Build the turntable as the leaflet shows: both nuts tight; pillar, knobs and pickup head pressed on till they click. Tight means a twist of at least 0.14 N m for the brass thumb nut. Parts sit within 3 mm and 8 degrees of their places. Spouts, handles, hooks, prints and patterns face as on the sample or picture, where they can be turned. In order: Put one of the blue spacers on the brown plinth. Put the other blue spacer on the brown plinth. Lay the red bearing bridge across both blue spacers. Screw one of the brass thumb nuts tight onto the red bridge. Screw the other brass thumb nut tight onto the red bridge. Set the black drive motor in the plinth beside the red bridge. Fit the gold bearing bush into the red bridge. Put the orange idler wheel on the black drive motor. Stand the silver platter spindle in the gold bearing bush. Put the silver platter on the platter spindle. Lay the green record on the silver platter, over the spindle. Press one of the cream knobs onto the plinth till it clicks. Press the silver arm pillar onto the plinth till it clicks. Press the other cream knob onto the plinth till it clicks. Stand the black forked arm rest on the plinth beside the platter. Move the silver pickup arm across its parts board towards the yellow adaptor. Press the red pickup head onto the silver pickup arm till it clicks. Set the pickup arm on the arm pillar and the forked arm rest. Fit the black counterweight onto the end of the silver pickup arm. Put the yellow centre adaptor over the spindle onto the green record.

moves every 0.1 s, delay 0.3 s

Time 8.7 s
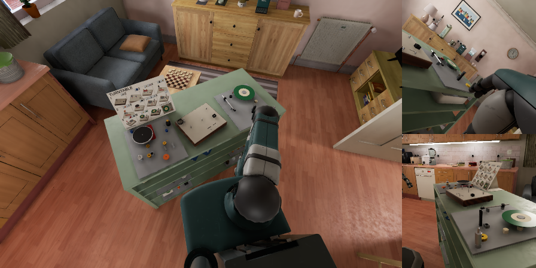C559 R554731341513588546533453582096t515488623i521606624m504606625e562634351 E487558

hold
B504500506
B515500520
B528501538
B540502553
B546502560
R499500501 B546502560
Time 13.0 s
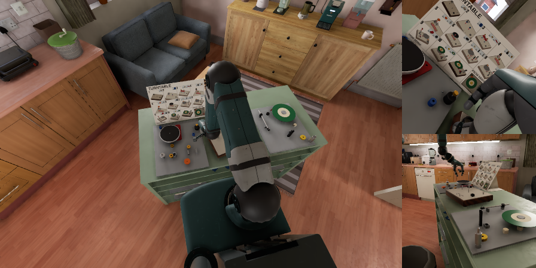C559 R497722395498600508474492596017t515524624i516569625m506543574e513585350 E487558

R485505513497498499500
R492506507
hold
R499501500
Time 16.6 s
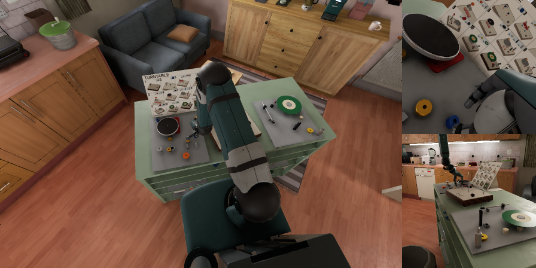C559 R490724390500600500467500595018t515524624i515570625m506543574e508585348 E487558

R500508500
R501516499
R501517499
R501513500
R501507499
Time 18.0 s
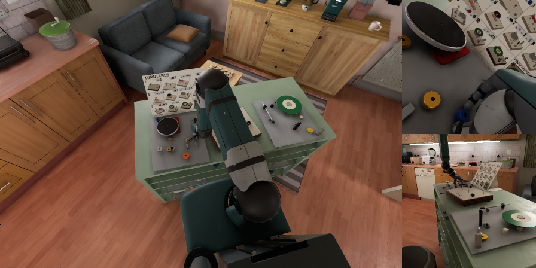C559 R490731390500600500467500595012t515528624i516567625m506543574e508592350 E487558

Rt500503500i500496500
Rt500499500i500499500
Rt500505499i500495499m500500499
Rt500510497i501491497m500500497
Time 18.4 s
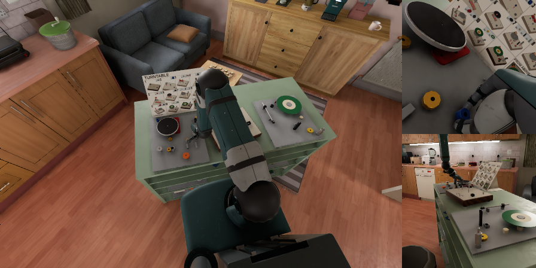C559 R490731390500600500467500595007t515531624i516564625m506543574e508592350 E487558

R500498500t501513496i502488496
R501489500m500500497
R503479501t501513496i502488496m500500497
R513471503500503500500m500500497
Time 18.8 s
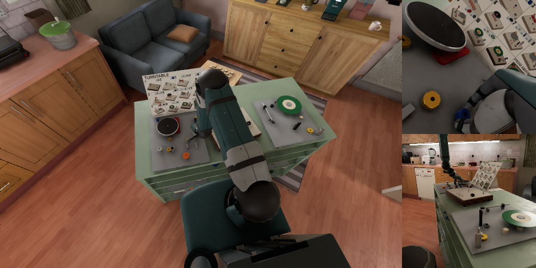C559 R490731390500600500467500595005t515533624i516562625m506544572e508591350 E487558

R524468505500506500500m500500497
R534471508500508500500m500500497
R542477510500509500500
R546482510500510500500m500500497
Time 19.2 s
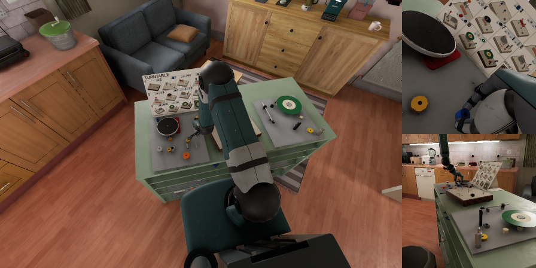C559 R494721391500600500470500596005t515533624i516561625m506544569e510584348 E487558

R547485510500511500500
R548487511500511500500m500500497
R549488511500511500500
R549490511499511499500
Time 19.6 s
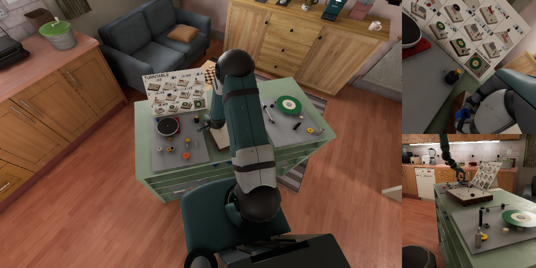C559 R514711395500600500486500599005t515533624i516561625m507544565e524573346 E487558

R549491511500510499500m500501499
R548494510500510500500
R545498509500510500500
R538503508500508500500
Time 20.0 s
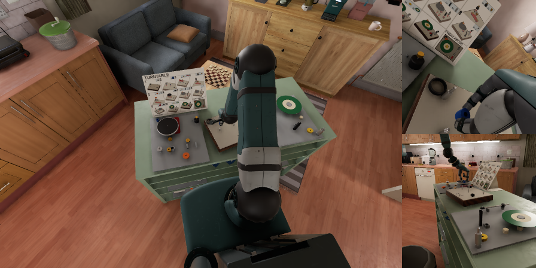C559 R534707400500600500503500600005t515533624i516561625m507544563e536570345 E487558

R529507506500506499500
R518510503
R509511501
R503507500
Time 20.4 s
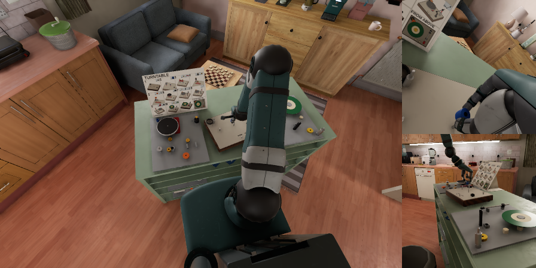C559 R550707403500600500515500599005t515533624i516561625m507545563e545572345 E487558

R501502500
hold
hold
hold
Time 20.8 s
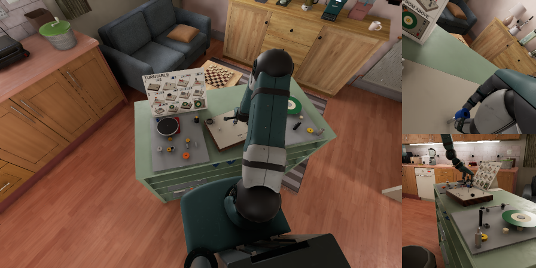C559 R552710403501600500515500599005t515533624i516561625m507545563e546574347 E487558

R499502501
R499504501
R499505501
R500505500
R500505500
R500504500
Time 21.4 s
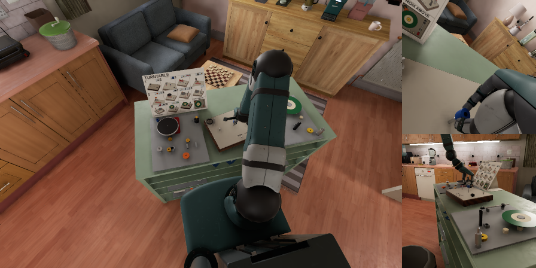C559 R552712404500600500515500599005t515533624i516561625m507545563e546576347 E487558

R500505500
R500505500
R500505500
R500505500
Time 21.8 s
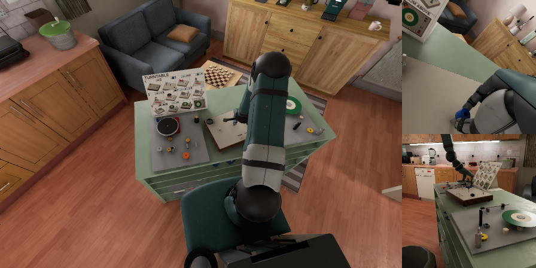C559 R552714404500600500515500599005t515533624i516561625m507545563e547577348 E487558

R500505500
R500505499
R500505499
R500505500
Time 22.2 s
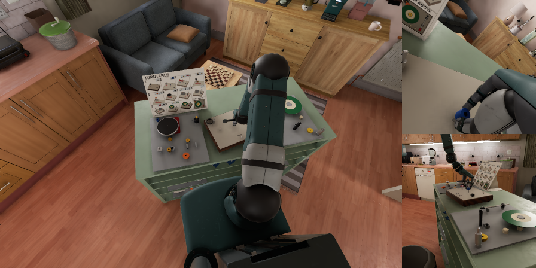C559 R552716404500600500515500599005t515533624i516561625m507545563e547579349 E487558

R500504500
R499504500
R500505500
R500505500
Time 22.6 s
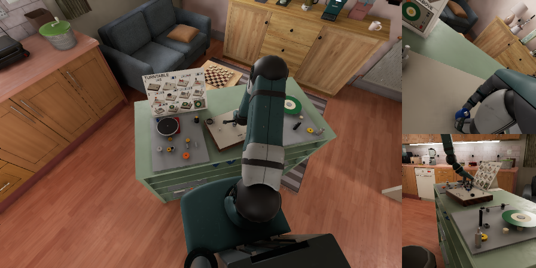C559 R552718404500600500515500599005t515533624i516562625m507545563e547581350 E487558

R500505500
R500504500
R500503499
hold
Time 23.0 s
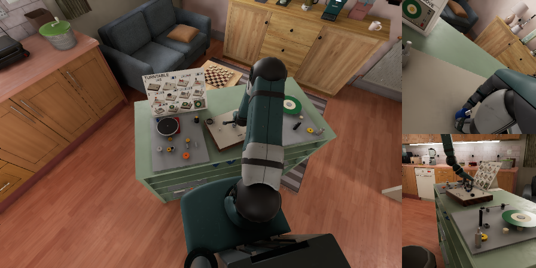C559 R552721404500600500515500599005t515533624i516562625m507545563e547583351 E487558

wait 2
Rt501506498i501494498
Rt500499500i500499500
Rt500498500i500502500
Rt500496500i500504500
Rt500496500i500504500
hold
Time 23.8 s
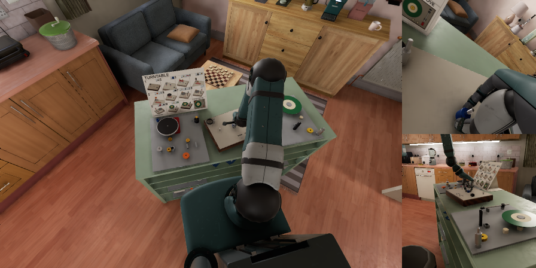C559 R552721404500600500515500599007t515532624i515563625m507545563e547584351 E487558

hold
hold
R500493501i500501500
R499482501
R491473502500498500500t500498500m500499505
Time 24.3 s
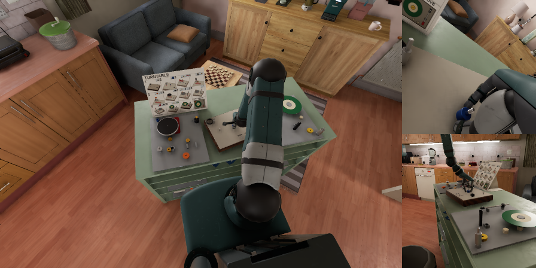C559 R552721404500600500515500599012t515528624i515567625m507545563e547584351 E487558

R477469503500495500500m500498507
R463473505499492500500m500499509
R453482507499490500500t500499500m500500503
R448491509499489500500m500500502
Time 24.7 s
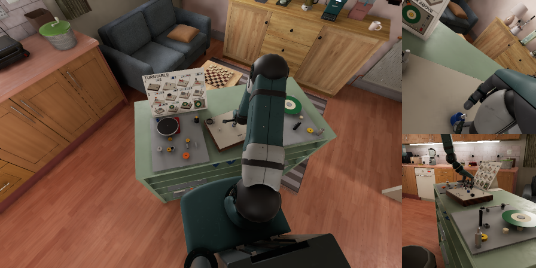C559 R549713404500600500513500599013t515527624i515568625m507544565e544575347 E487558

R446497509498489501500m500500502
R446499508499489501500t500499501
R445500508499489500500m500500502
R445502507499489500500m500501502
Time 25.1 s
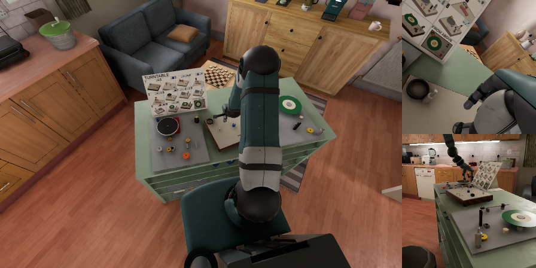C559 R529706407501600499498501600014t515526624i516568625m507543571e532572346 E487558

R446503507499490500500
R446504508499490500500
R445505507499491500500
R445505507499491500500
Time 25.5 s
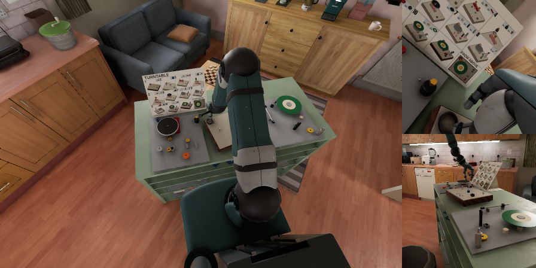C559 R507707411501600497482503598015t515525625i516568625m507543573e520575346 E487558

R446506507500491500500
R447506507500492500500
R447507507499492500500
R446507507499492500500
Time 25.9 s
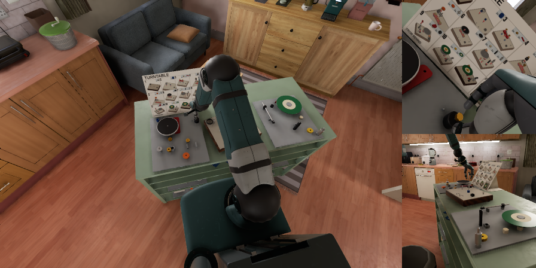C559 R484709414502600495468505595016t515525625i516568625m507544574e509581346 E487558

R447508507500492500500
R448509507500493500500
R448510507499493500500
R448511507499493500500
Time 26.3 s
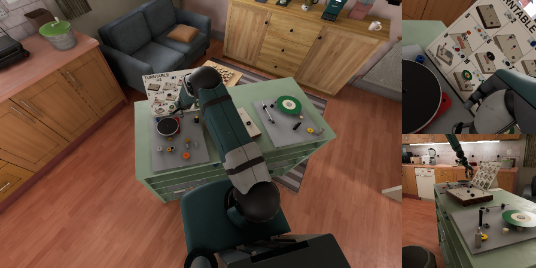C559 R461712418503600494456507590016t515525625i516568625m507544574e498591346 E487558

R450512506500494500500
R456513505500495500500
R464514504500496500500
R475514503
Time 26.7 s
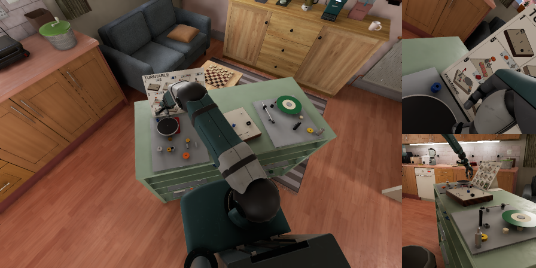C559 R439716421505600493447509584016t515525625i516568625m507544574e489607345 E487558

R486513501501499501500
R495510501
hold
R500501500
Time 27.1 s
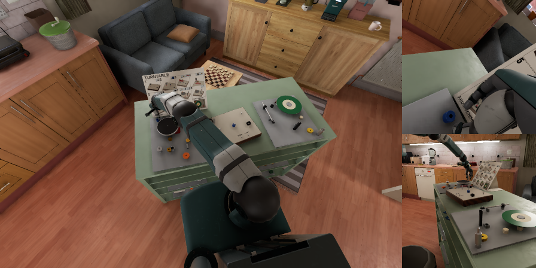C559 R425722422505600492443509582016t515525625i516568625m507544574e486624342 E487558

R500500500500500500500
hold
hold
R501507499
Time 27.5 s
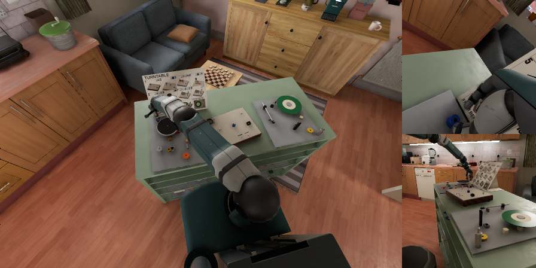C559 R425724422505600493443509582016t515525625i516568625m507544574e486626342 E487558

R502514498
R501516498
R501512499
R501507500
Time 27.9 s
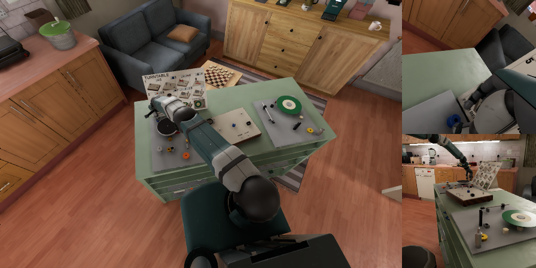C559 R425727422505600493443509581016t515525625i516568625m507544574e486628342 E487558

hold
R500500500
hold
hold
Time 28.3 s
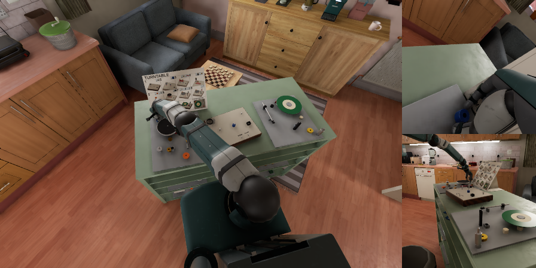C559 R425731422505600493443509582016t515525625i516568625m507544574e486633341 E487558

hold
Rt500506500i499496500
hold
Rt500506500i500495500
Rt500506500i501495500
Rt500505500i501495500
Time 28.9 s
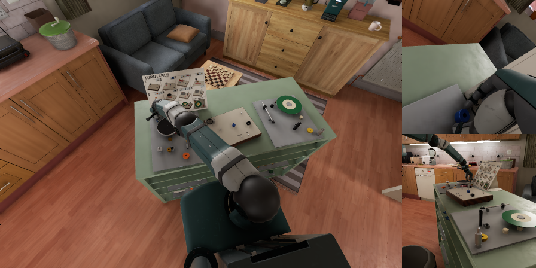C559 R425731422505600493443509582012t515528625i515566625m507544574e486632341 E487558

Rt500503499i500498499
Rt501507498i501493498m500500499
Rt501512496i501489496m500500497
R500494500t501513496i502487496
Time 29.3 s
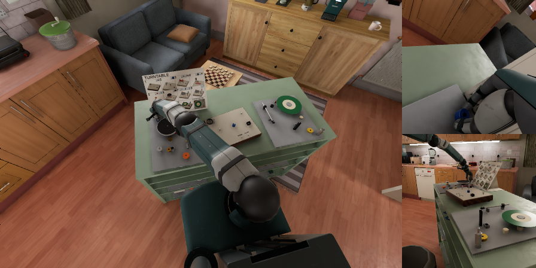C559 R425731422505600493443509582006t515532625i516563626m507544574e486632341 E487558

R501482500t501514496i502487496m500500497
R508471498m500500497
R520464495500502500500i502487496m500500497
R533466491500504500500m500500497
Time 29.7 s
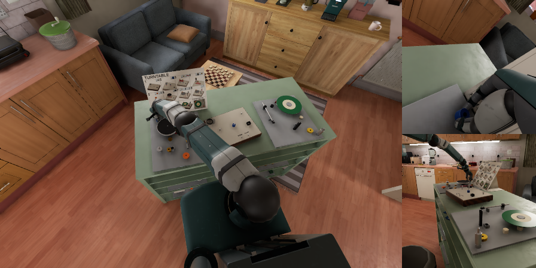C559 R425729422505600493443509582004t515534624i515562625m507544572e486627342 E487558

R543474488499505500500
R548482487499505499500m500500497
R551487487499506499500
R552490487499507500500m500500497
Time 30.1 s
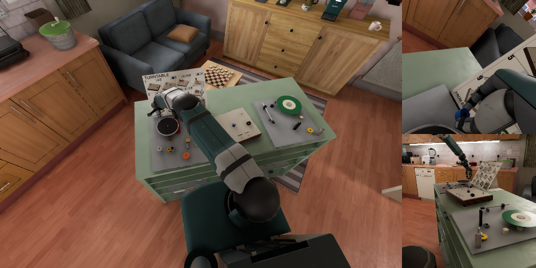C559 R435715419504600493446508584004t515534625i515562625m507544568e490601344 E487558

R552493487499507500500
R553495487500507499500m500500497
R553495487500507499500
R553496487499508499500
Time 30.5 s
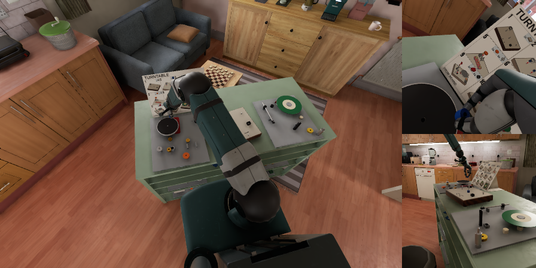C559 R457709413503600493454508589004t515534625i515562625m507544565e498585344 E487558

R553497488499509500500
R554498488500509500500
R554498487500509499500
R554499487499509499500
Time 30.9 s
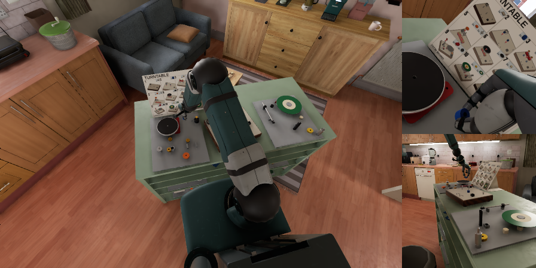C559 R479708407503600492465508593004t515534625i515562625m507544563e509576344 E487558

R554499487499510500500
R553500487500511500500
R551501488500510500500
R547503489499509499500
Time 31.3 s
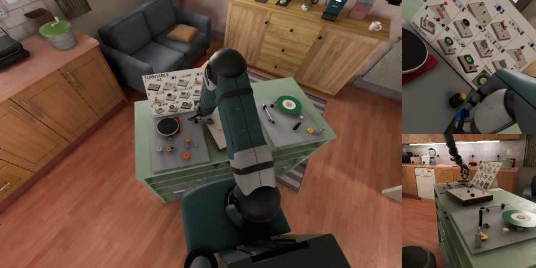C559 R501707401502600492478509597004t515534625i515562625m507544563e520571344 E487558

R540504491499508499500
R530505493500507500500
R520506495
R512506497500502500500
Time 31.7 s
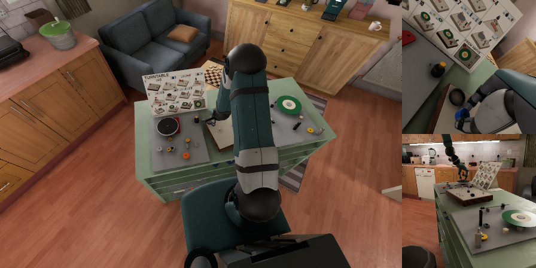C559 R522708396501600491493509599004t515534625i515562625m507544563e530569344 E487558

hold
R502501500500500500500
hold
hold
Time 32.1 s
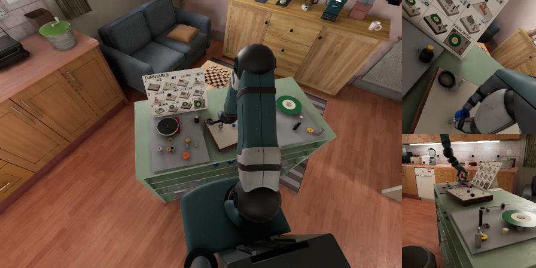C559 R529710394500600491499509600004t515534625i515562625m507544563e533570345 E487558

R500501501
R500503501
R500504500
R500505500
R500505500
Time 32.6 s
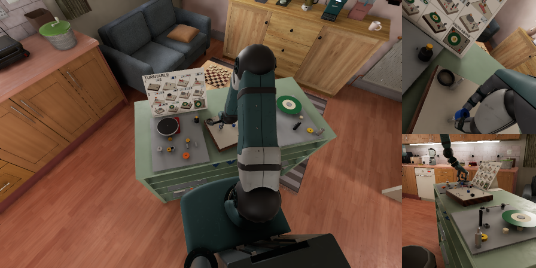C559 R529710394500600491498509600004t515534625i515562625m507544563e533571346 E487558

R500505500
R500505500
R500505500
R500505500
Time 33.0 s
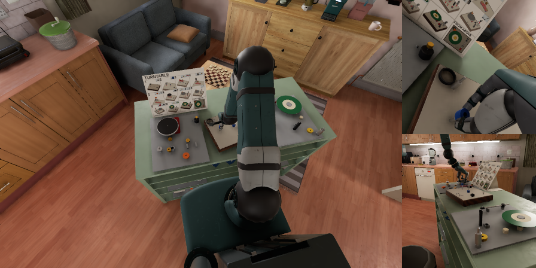C559 R529712394500600491498509600004t515534625i515562625m507544563e533573347 E487558

R500505500
R500505500
R500505500
R500505500
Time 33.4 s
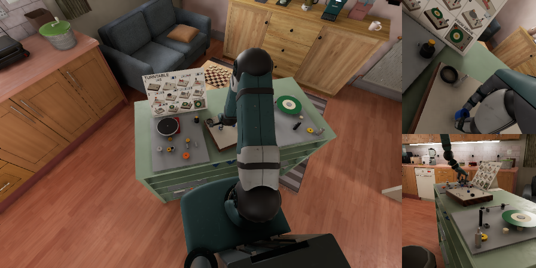C559 R529715394500600491498509600004t515534625i515562625m507544563e533575348 E487558

R500505500
R500505499
R500505499
R500505500
